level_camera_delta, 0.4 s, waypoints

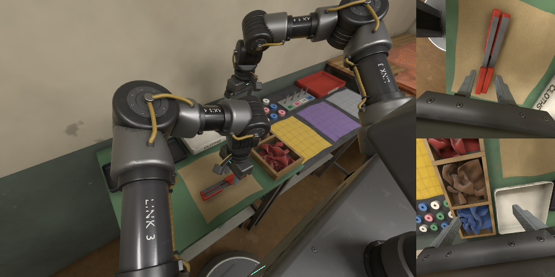R 139 455 603, 0 100 0, -80 0 -60, 110. L 108 567 344, 0 100 1, -53 0 85, 41. Base. Camera 615, 3 74 67, 100 -5 0

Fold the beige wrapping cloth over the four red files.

R500500500 L492480490500500500500
